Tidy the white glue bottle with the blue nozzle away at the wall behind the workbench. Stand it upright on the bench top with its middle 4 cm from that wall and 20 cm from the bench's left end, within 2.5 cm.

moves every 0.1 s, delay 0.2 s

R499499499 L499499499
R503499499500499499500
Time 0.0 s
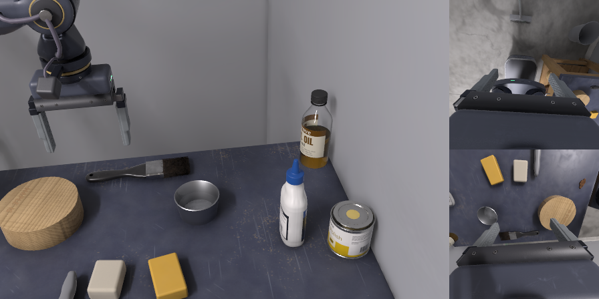C537 R443615404500600500400500490110e365555392 L291591484500600500600500510110e254563422

R509499498500497497500
R519500497498493494500
R530501496497489491500
R537503495496487489500
R540505495494487488500
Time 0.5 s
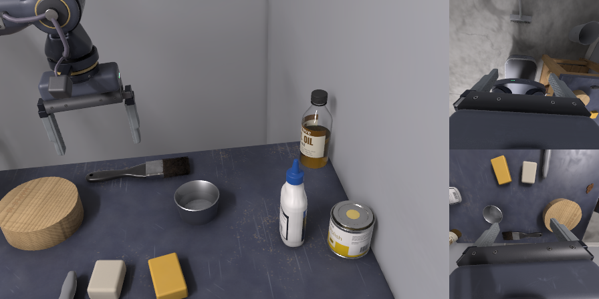C537 R449615403506600498402506483110e367555393 L291591484500600500600500510110e254563422

R541506495493486487500
R540508495492486488500
R538509494492487488500
R537510495491487488500
R535510495491486488500
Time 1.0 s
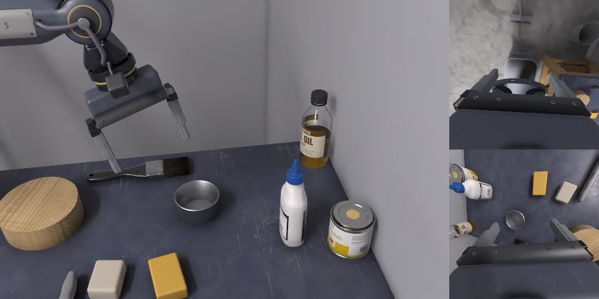C537 R470619401527596490412521458110e376558395 L291591484500600500600500510110e254563422

R533510495490486489500
R529510494490487490500
R528510495490487489500
R526509495490486489500
R523508496491486490500
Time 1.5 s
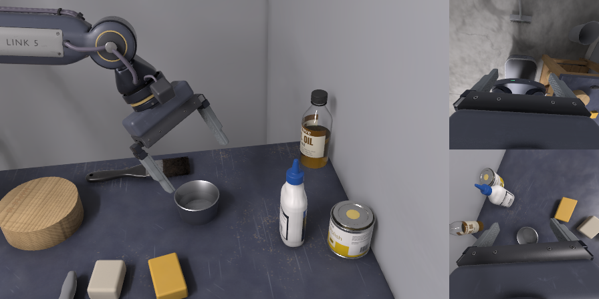C537 R488625399548586484430527433110e383561397 L291591484500600500600500510110e254563422

R521507497491487490500
R519507497490486490500
R516506498490486490500
R515506497491486490500
R513504498491486490500
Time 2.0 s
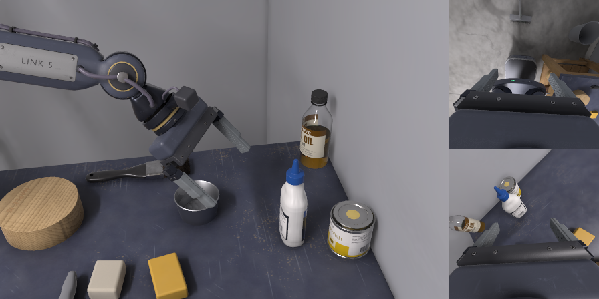C537 R500629398567573484455523414110e386563398 L291591484500600500600500510110e254563422

R511503498491486490500
R509503499491486490500
R507502499491486490500
R505501499492486490500
R504500499492486490500
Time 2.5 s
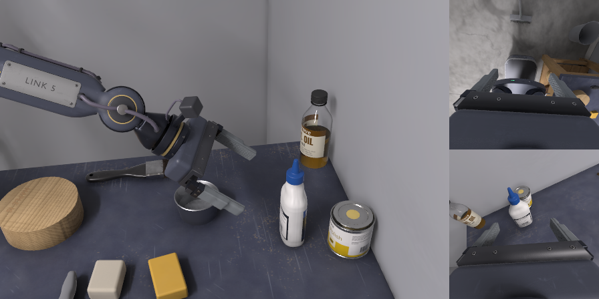C537 R507632397581557492482513403110e388564398 L291591484500600500600500510110e254563422

R502499499493488491500
R501499501495491493500
R500499500497494495500
R499499500498496497500
R499498498499497498500
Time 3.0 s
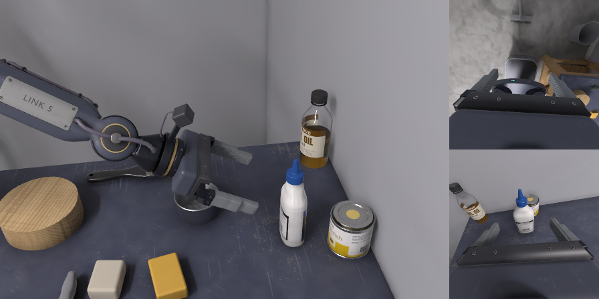C537 R508633398590544504504502400110e389565398 L291591484500600500600500510110e254563422

R499498499
R499499499500500500500
hold
hold
R503502499
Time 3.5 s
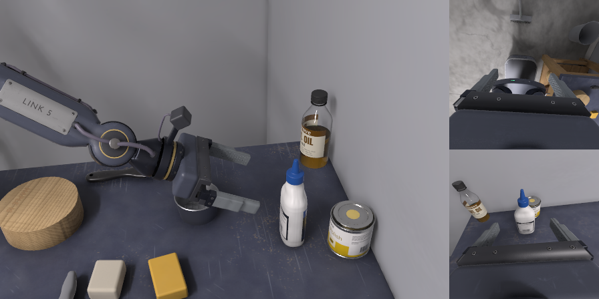C537 R508633398590542507507500400110e390565398 L291591484500600500600500510110e254563422

R507507499
R513514500
R519519500
R524520500
R525519500
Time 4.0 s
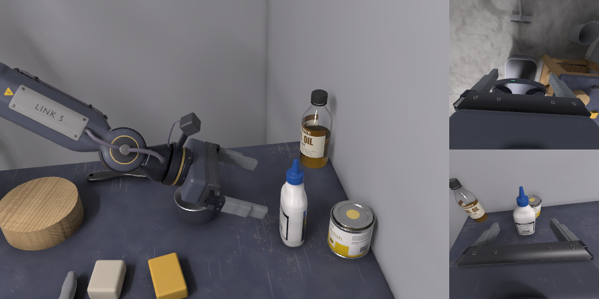C537 R513637398590543506507500400110e393567399 L291591484500600500600500510110e254563422

R524517500
R522514501
R520511501
R518509500
R514506499
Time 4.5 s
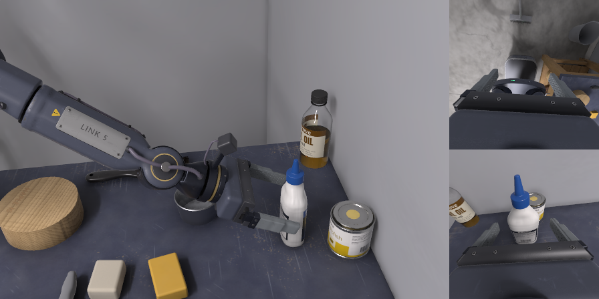C537 R526647399590543507507500400110e406578401 L291591484500600500600500510110e254563422

R511504500
R506501500
hold
hold
R499499499500501499496
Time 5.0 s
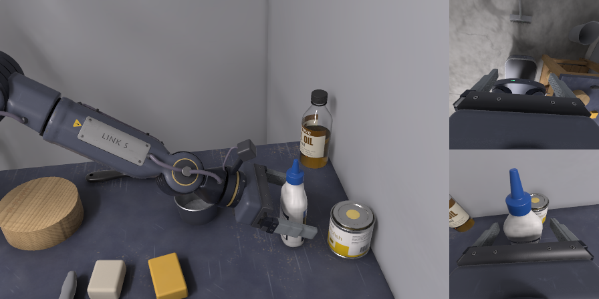C537 R532650399590543506507500400110e412584399 L291591484500600500600500510110e254563422

hold
R499499500500500500500 L499500499
R499498499500500500496
R499498499
R499499499500500500496
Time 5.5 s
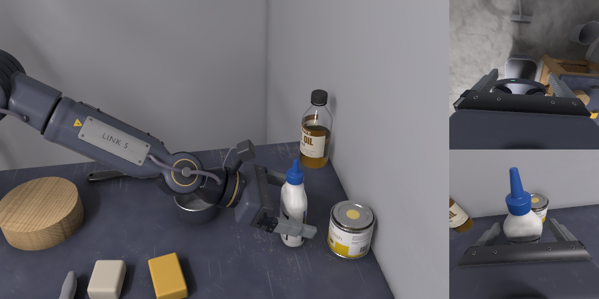C537 R532650399590542506506500400102e412584401 L291591484500600500600500510110e254563422

hold
R499499499500500500496
hold
R499499499500500500496
hold
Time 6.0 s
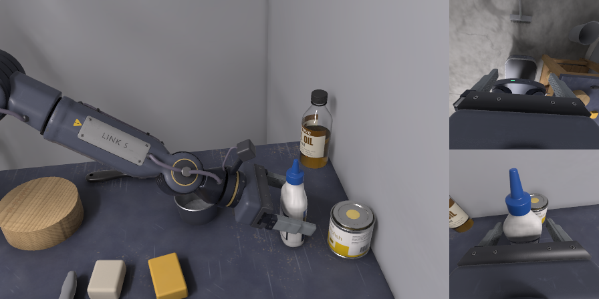C537 R532650399590542506506500400094e412584401 L291591484500600500600500510110e254563422

R499499499500500500496
hold
R499499499500500500496
hold
R500498499500500500496
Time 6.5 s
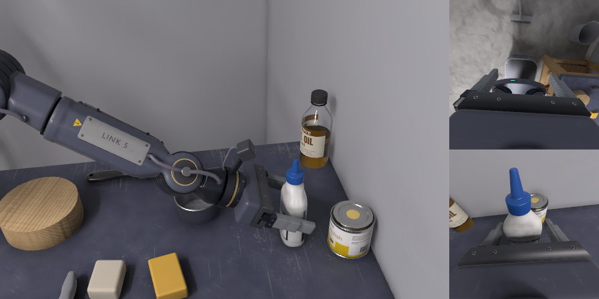C537 R532650399590542506506500400082e412584400 L291591484500600500600500510110e254563422

hold
R499499499500500500496
hold
R499499500500500500496
hold
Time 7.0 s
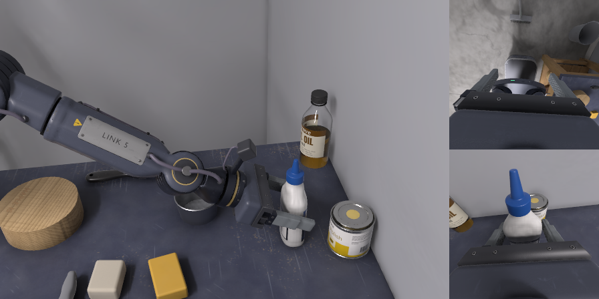C537 R532650399590543506506499400074e412584400 L291591484500600500600500510110e254563422

R499499499501500499496
hold
R499499499500500500496
hold
R499499499500500500496
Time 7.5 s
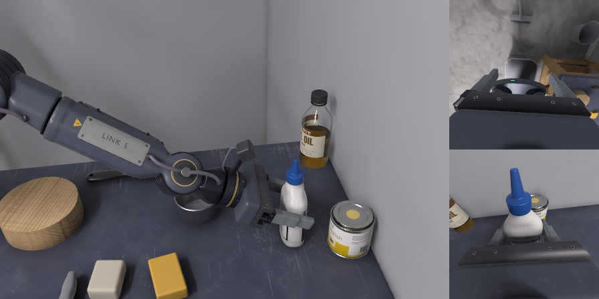C537 R532650399591542506506500400064e412584401 L291591484500600500600500510110e254563422

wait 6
R499498499
hold
hold
R500492502
R501486506
R503480512500499500500
R505480520
R510484530500498500500
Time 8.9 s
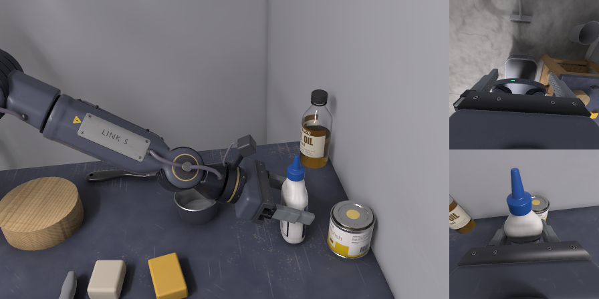C537 R532647400590542506506500400064e411583400 L291591484500600500600500510110e254563422

R515492538500497500500
R521500535
R525503528500498499500
R525505520
R523504510
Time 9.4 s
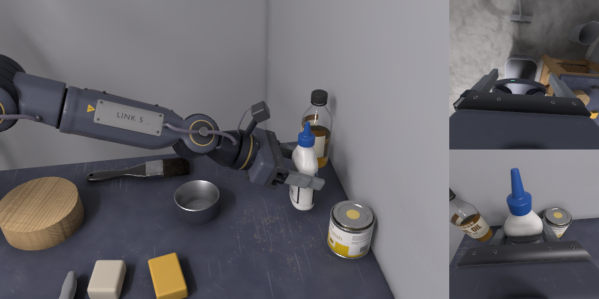C537 R541643417590543508510500400064e417591399 L291591484500600500600500510110e254563422

R518503504
R513502501
R506500500
hold
hold
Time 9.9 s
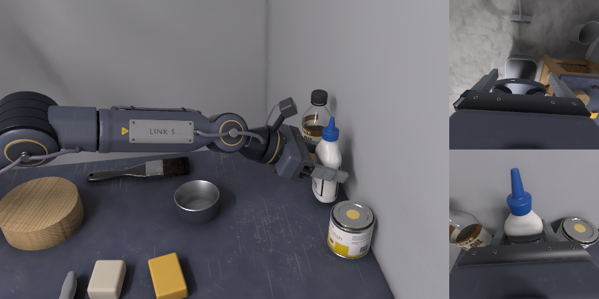C537 R551645422590542509511499401064e424602397 L291591484500600500600500510110e253563422

hold
hold
R500500499501500500500
R501502499
R501504499
R500503500
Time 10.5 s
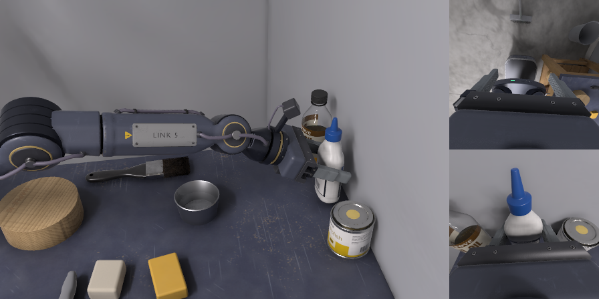C537 R552646422590542510511500401064e424604397 L291591484500600500600500510110e253563422

R500503500
R500503499501500500500
R500503499
R499503499
R499502499
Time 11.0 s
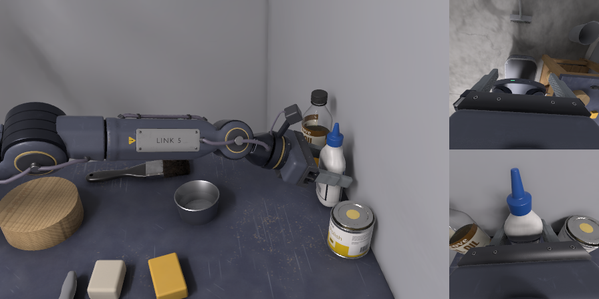C537 R553649422590542510511501401064e425606397 L291591484500600500600500510110e253563422

R498502499
R498502499
R499498499
hold
hold
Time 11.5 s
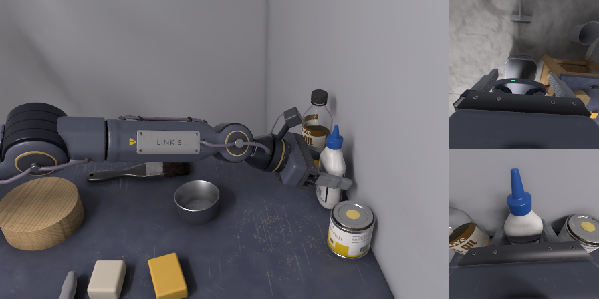C537 R553650422590542510511501401064e425607397 L291591484500600500600500510110e253563422

hold
hold
hold
R499499499500500500526
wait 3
R498499499
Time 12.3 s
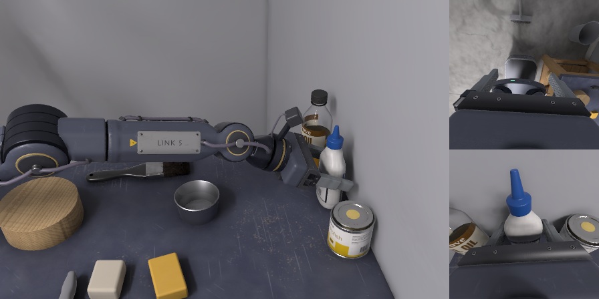C537 R553650422590542510511501401081e426607397 L291591484500600500600500510110e253563422

R494497499
R488493498
R480489498
R472485497
R467481496
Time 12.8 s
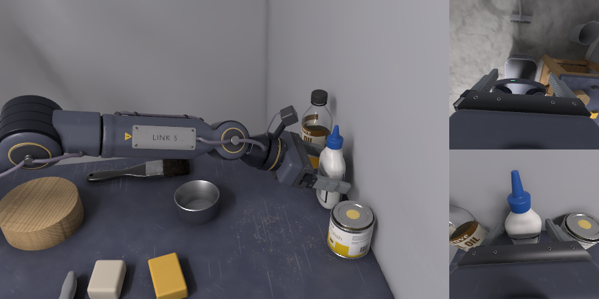C537 R550648422590542510511501401090e424603397 L291591484500600500600500510110e254563422

R465478495
R467477495
R472477495
R478482496
R484487498
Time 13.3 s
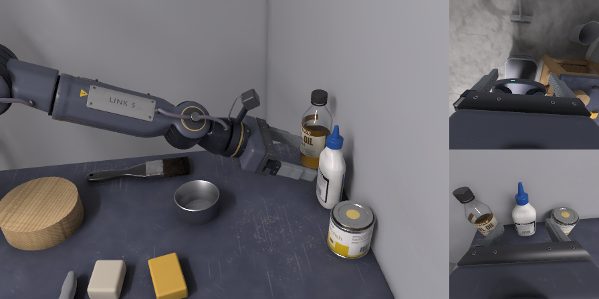C537 R533638420590542510511501401090e410583403 L291591484500600500600500510110e254563422

R491492499
hold
hold
R499499499
hold
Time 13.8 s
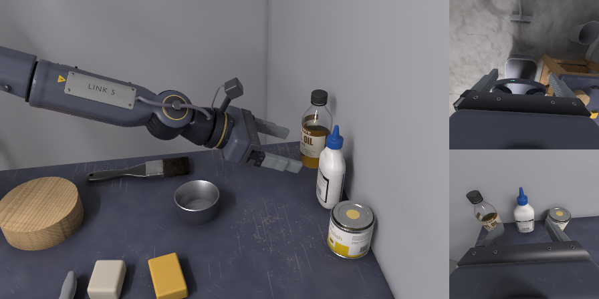C537 R528633419590542510511501401090e404576403 L291591484500600500600500510110e254563422

hold
hold
hold
hold
hold
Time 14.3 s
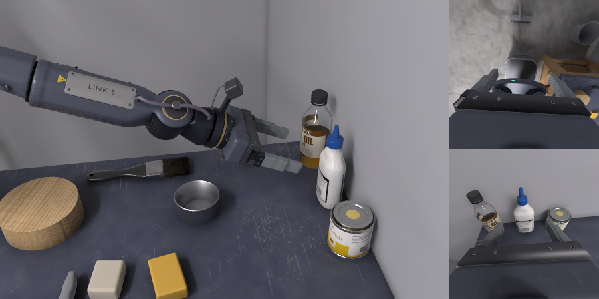C537 R528633419590542510511501401090e404576403 L291591484500600500600500510110e254563422

hold
hold
hold
hold
hold
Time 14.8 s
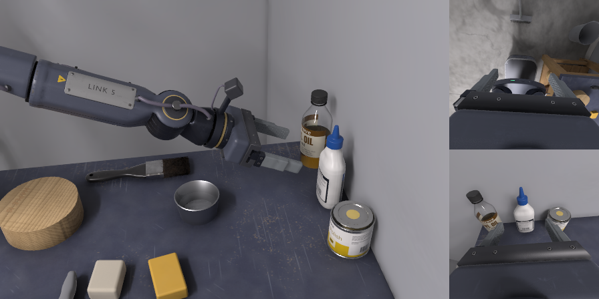C537 R528633419590542510511501401090e404576403 L291591484500600500600500510110e254563422

done
